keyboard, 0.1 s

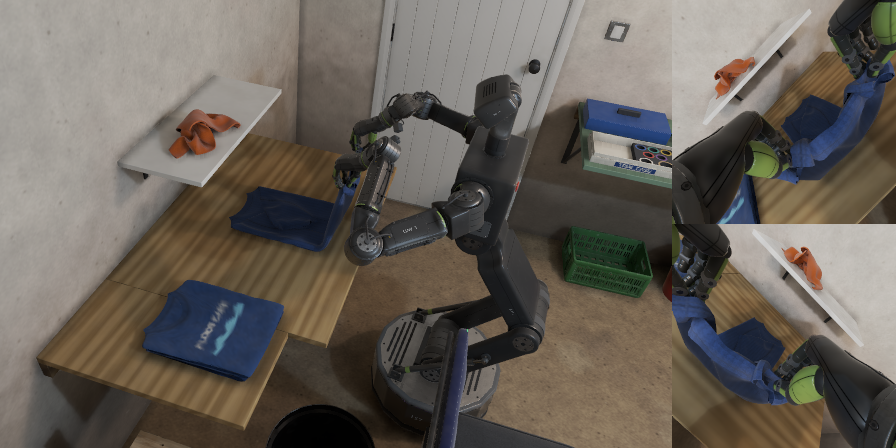R 153 1032 1590, -13 99 1, -99 -13 6, 1, tips 15 36 124, 21 52 126, 3 51 126, -13 47 122, -27 49 109. L 103 1031 1411, -11 99 7, 83 13 -53, 0, tips 16 -35 125, 22 -51 126, 3 -50 127, -13 -47 122, -27 -49 109. Base. Camera 1327, 5 65 76, 100 -7 0

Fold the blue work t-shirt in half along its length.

R> a3 f4 w1 l1 x1 L> a2 f4 w1 k1 x1
